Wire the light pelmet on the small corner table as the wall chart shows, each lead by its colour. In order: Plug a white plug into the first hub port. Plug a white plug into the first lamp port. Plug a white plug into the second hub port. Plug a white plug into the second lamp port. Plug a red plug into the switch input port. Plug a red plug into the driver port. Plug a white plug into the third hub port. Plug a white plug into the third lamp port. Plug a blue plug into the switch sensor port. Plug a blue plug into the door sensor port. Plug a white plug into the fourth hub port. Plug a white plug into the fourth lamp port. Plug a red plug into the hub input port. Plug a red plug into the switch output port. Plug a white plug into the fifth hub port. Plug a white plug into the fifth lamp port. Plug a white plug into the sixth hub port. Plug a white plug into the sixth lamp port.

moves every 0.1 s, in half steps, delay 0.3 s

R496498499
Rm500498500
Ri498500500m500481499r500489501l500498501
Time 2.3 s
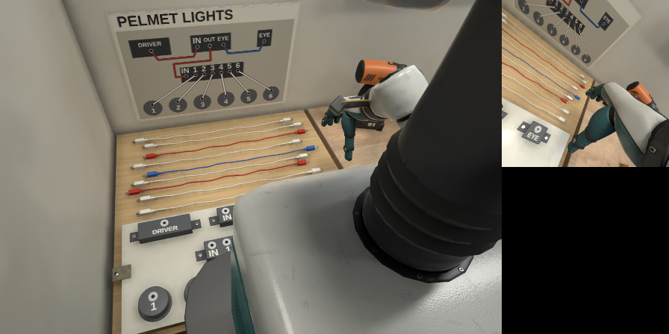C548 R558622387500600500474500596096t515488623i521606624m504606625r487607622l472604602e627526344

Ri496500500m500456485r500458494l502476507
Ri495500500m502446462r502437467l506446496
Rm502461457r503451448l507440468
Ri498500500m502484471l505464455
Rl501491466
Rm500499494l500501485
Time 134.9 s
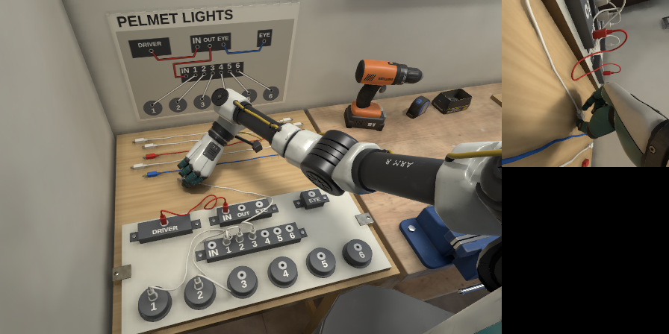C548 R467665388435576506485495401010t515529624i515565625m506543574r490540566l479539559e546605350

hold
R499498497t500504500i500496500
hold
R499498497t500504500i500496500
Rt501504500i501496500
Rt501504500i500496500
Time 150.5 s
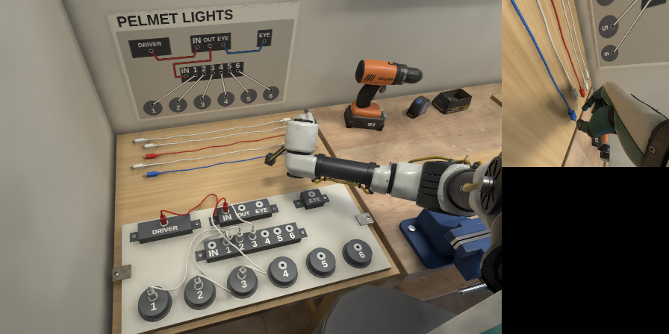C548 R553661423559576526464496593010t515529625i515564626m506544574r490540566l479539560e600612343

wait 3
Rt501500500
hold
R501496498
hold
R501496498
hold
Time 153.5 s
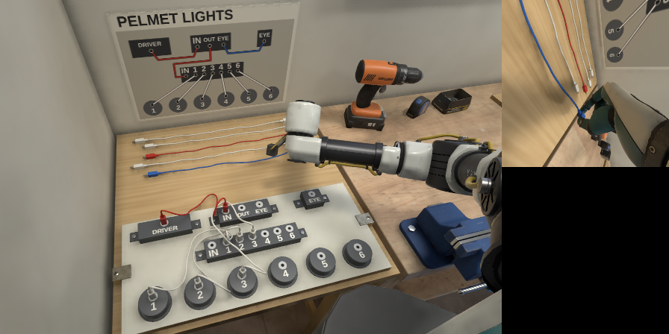C548 R553653415562578511461518590001t515534624i517557626m507544567r490541559l479540554e604604350

R491488428459490493500t502511497r500501498
R492488426461490494500
R492490426461492494500m500500499
R492492424461490494500
R493492422461490494500
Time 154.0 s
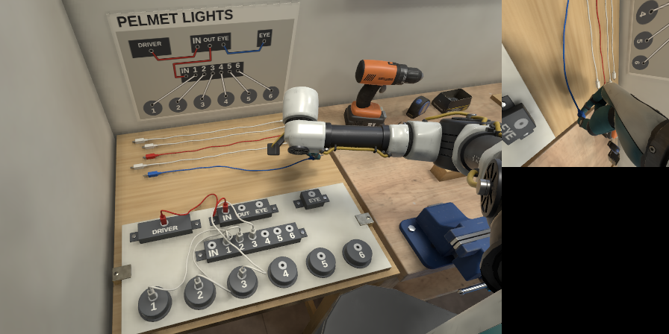C548 R551650397567574492455548575001t514534624i516556626m507545563r490543556l478542551e605596356

R495490419460490495500
R496490417460490497500
R497492418460488497500
R498492416461488498500
R498490416462488501500
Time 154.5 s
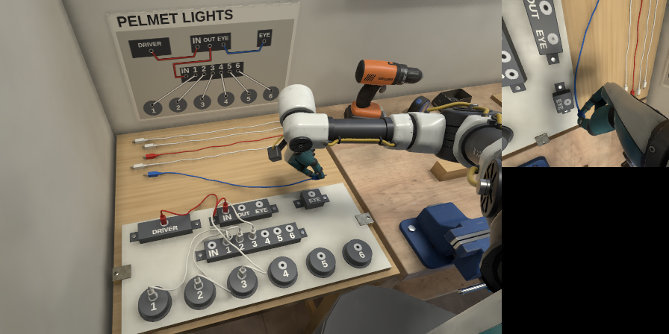C548 R550647376572564474452573548001t514534624i516556626m507545563r490543556l478542551e605590359

R498488416462486503500
R496486421463486505500
R486482433463488510500
R475480449465490515500
R459480473469492521500
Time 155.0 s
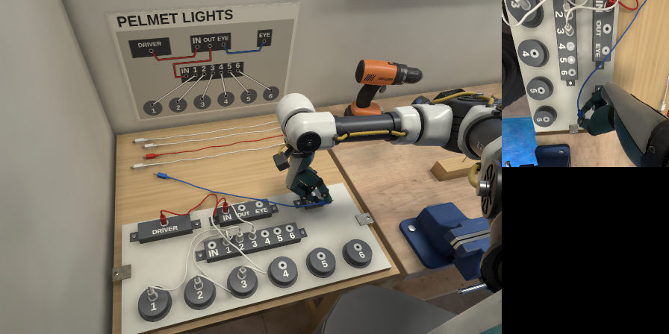C548 R550645357575556465448583519001t514534624i516556626m507545563r490543556l478542551e606587360

R445480495471494526500
R437480513473496532500t501508497i502492497
R432480524475498532500t501505498i501495498m500500501r500500501l501500501
R434480530476500533500t501506498m500499502r500499502l501499502
R435482532478500534500
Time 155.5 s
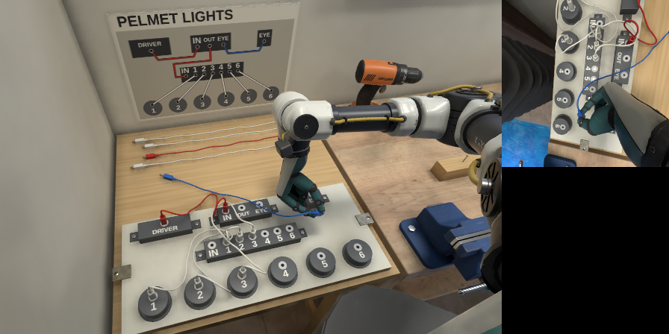C548 R542641349570557456434575492001t514534624i516556626m507545563r490543556l478542551e604585362

R439484534481502533500m500499502
R441488535483502534500t501505499
R445490535482504536500r500500501l500500501
R448494534484504536500m500500501
R457500531484504536500t501506498
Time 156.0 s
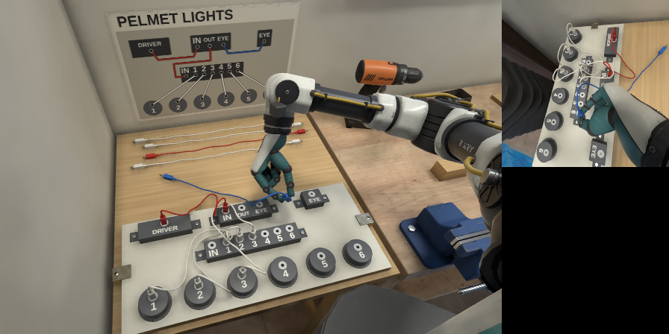C548 R525637357552565444416550480001t514534624i516557625m507544565r490542558l479541553e596591362

R466508526482504536500t501506499
R480518520483504534500
R491526511483502532500t501507498i501493498
R499530506485502528500t501509497i501492497m500501499r499500499l500500499
R505528502488502523500t501507498i501493498m500501498r499501498
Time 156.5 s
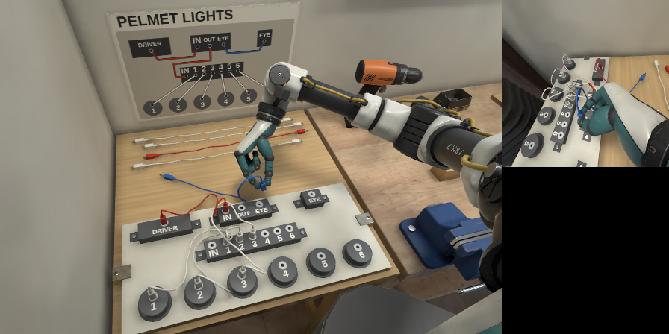C548 R514638365529568433404519477001t514534624i516557625m507544566r490542559l478541554e590596361

R507520499491504516500t501505498i501494498
R505512498496502509500t501505499m500499500r501500500
Rm500499501r500499501l501500501
R501500498i501495499m500500502
Rr500500501
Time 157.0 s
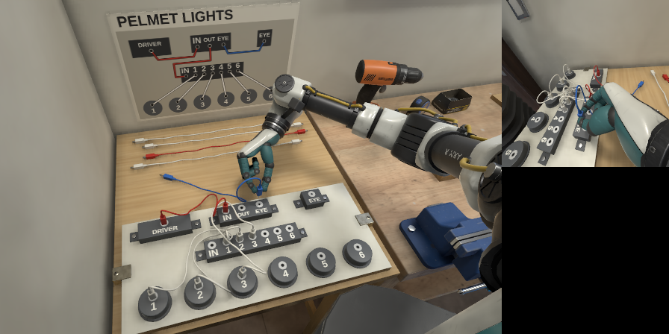C548 R513645366514565425402496478002t514534624i516557625m507545565r490542558l478541553e589599359

hold
hold
R502508496
R502518495
R502524495
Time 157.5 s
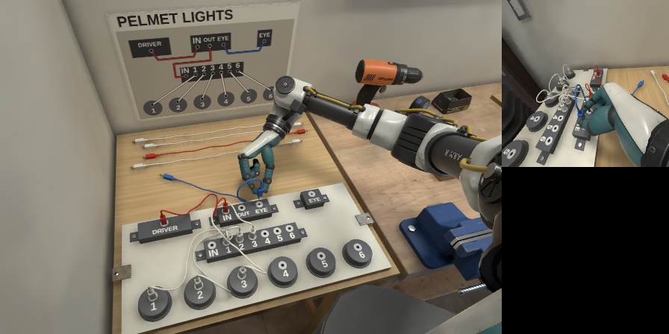C548 R514645366514565425403496478002t514534624i517557626m507545567r490542559l479541553e589599359

R502520496
R499514497
R498510499
hold
hold
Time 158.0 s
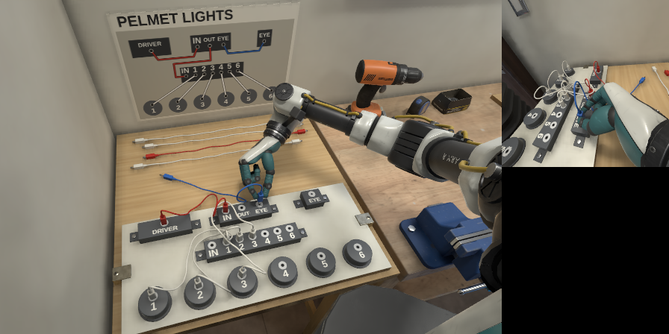C548 R514650366514565425403496478002t514534624i517557626m507545567r490542559l479541554e588602357

hold
hold
Rt501509497i501491496
R501498498t501514496i502486495m500500499r500500499l500500499
R502500496m500500498r500501498
R502502496m500500497l500501498
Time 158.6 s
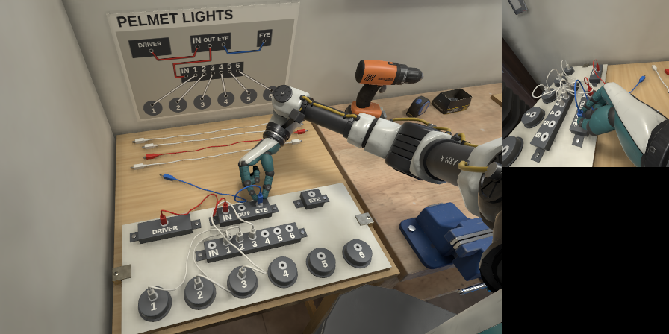C548 R514652366514565425403496478002t515534624i517557626m507545567r490542559l479541554e587603357

R502504496r499501498
R501506498t502516494i502484493
Rt502519493i503481492m500500499
R499502497t502522491i503478490r500500499
Rt502524490i502476488
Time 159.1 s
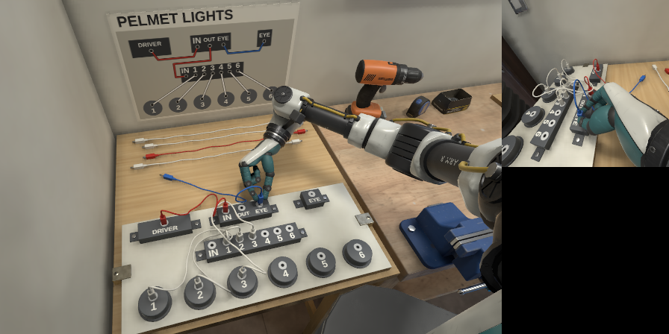C548 R514652366514565425403496478001t515535624i517556626m507545564r490543557l478542552e587603357

Rt503527488i500473486
Rt503527488i502472485
Rt504528488
hold
hold
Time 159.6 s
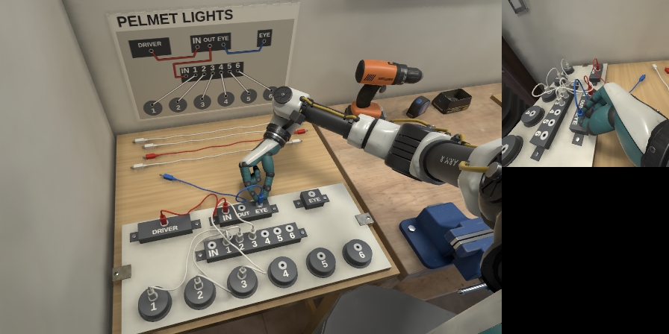C548 R514652366514565425403496478000t514536624i516556625m507545563r490543556l478542551e587603357

R499504497
R497508497
R499510497
R500512496
R502512496
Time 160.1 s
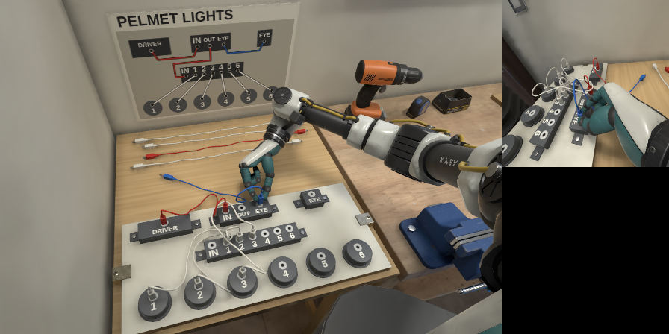C548 R514653366514565425403496478000t515536624i517556625m507545563r490543556l478542551e586604356

R502514496
hold
hold
hold
hold
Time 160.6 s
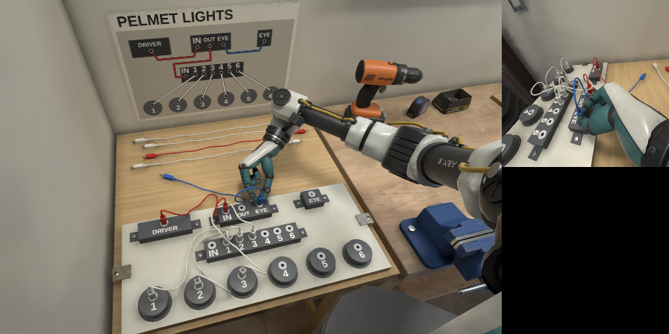C548 R514654366514565425403495478000t516535624i517556625m507545563r490543556l478542551e585604356

R502500496t502522491i503479490
R501498498t501508498i501493498
R503496499t500499500i500501500
R503496499t501497500i501503500
Rt500495500i500504500
R501496498t500494500i499505499m500501503r500498503l501498502
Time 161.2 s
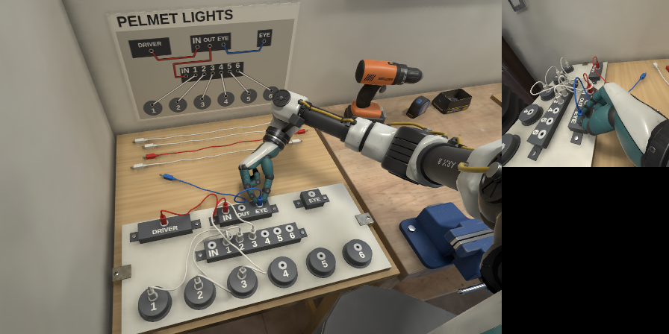C548 R514655366514565425403496478000t516535624i516557625m507545563r490543556l478542551e585604356

Rt499497500i498505499m500500506r500498506l500499503
Ri498503500r500498506l501498506
Rr500500502l500499504
Ri500499500m499498504r500500502l500500503
R498494499m499498504r500500502l500500502
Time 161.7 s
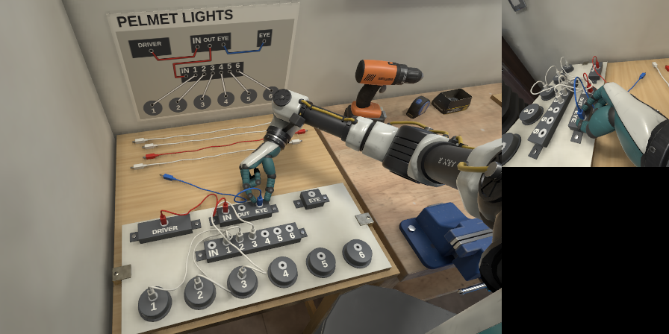C548 R515655366514565425403496478010t516529624i516564625m507545567r490541560l478540554e586604356

R498480510i500499500m500499504r500499503
R494462524502500501500r500500502
R491440535507494508500r500500502l501500501
R490428537513488515500m500501501
R487438534520484520500
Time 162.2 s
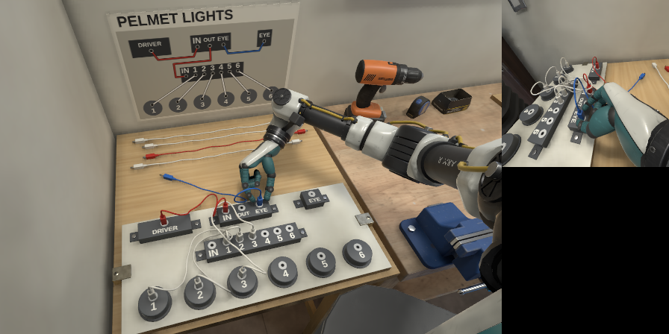C548 R514653367514565425403496478009t515529624i515565625m506542572r490540564l478539558e586604356

R484458526523482521500
R475478517524482524500
R465488515525484527500
R458494512525484527500
R454498510526484525500
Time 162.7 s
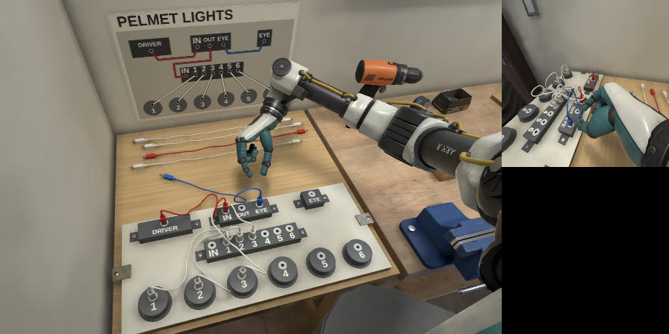C548 R511641376512575435406487468010t515529624i515564625m507543574r490540566l479539559e583597361

R450500508526484525500
R448502508524486524500
R446504509525486527500
R444506508525484527500
R445506506526484525500
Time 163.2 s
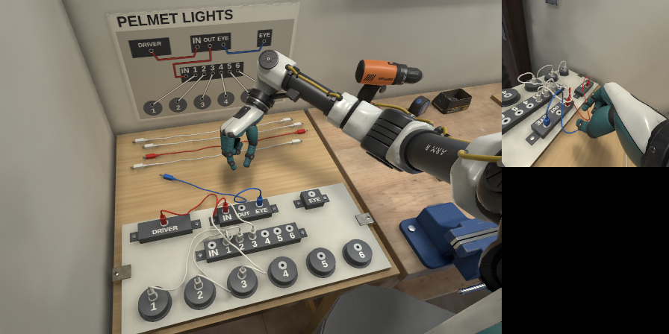C548 R501640381502589454416477451010t515529624i515564625m507543574r490540566l479539559e574600360

R445506506526484525500
R445506506528486526500
R445506506528486526500
R446506504526486525500
R447508505526484525500
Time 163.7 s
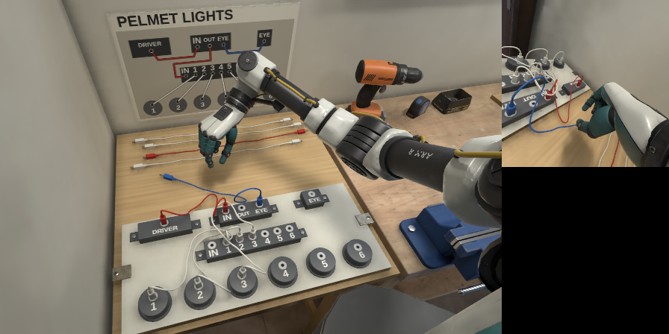C548 R486643384486595473430472435010t515529624i515564625m507543574r490540566l479539559e562602357

R447508505526484525500
R448510503528484526500
R453512503526486525500
R454512504529486524500
R460514502527484523500
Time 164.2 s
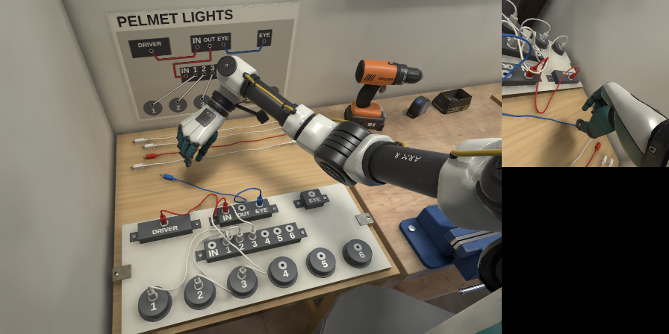C548 R470646387466594494447475419010t515529624i515564625m507543574r490540566l479539559e549603353

R465516500527484523500
R476520500525484522500
R483520499523484521500
R492516499519486515500
R496512498515490511500
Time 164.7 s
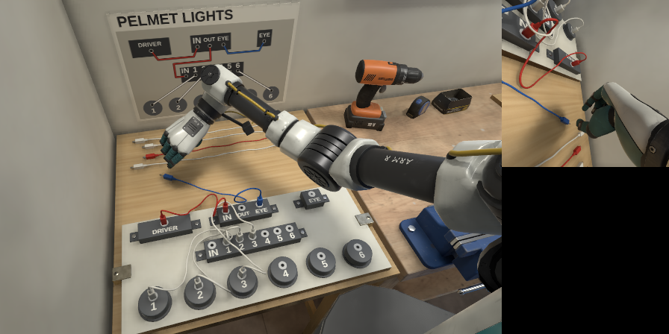C548 R460650389449586507461484409010t515529624i515564625m507543574r490540566l479539559e544603351

R499508497509494509500
R502504496
R502500496504498502500
R502496496502500501500
hold
